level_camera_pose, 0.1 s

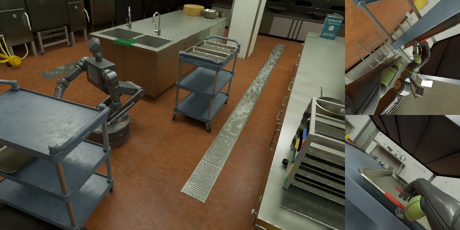R -941 1203 1566, -9 79 -61, -9 -62 -78, 26, tips 15 26 124, 21 66 125, 4 67 125, -13 67 121, -28 69 109. L -838 1174 1748, -39 -91 -12, 86 -41 29, 30, tips 55 -104 74, 27 -144 97, 4 -154 102, -18 -145 97, -40 -124 84. Base. Camera 1762, 4 55 84, 100 -7 0
R265801641491579439491438422026t500500500i500500500m500500500r500500500l500500500 L290794687461409488586459529030t500500500i500500500m500500500r500500500l500500500 B500500500

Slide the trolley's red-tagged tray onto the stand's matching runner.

R265802640491579439490438422021i500497500m500495500r500496500l500496500 L288798679460409487586458529030t501500500
